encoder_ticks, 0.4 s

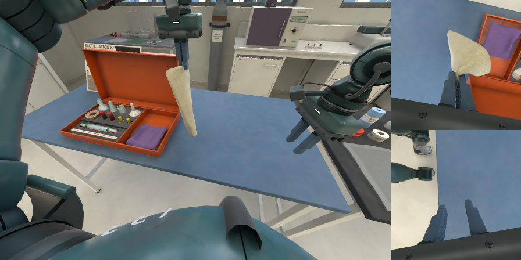R joints 104 53 -92 113 -73 90 137, 405 -189 178, -3 14 -99, 97 23 0, 31. L joints 121 26 -101 67 -64 102 41, 527 162 315, 0 -5 -100, 2 100 -5, 4. Torso joints 377. Base. Head 14 44. Camera 109 20 458, 70 17 -69, 24 -97 0
3234,2655,1005,3333,1218,3067,3606,31,3423,2348,899,2816,1325,3206,2510,4,377,0,0,2048,2208,2548

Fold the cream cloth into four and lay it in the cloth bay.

3234,2655,1004,3333,1218,3066,3606,31,3434,2404,877,2810,1316,3218,2447,6,377,0,0,2048,2207,2549
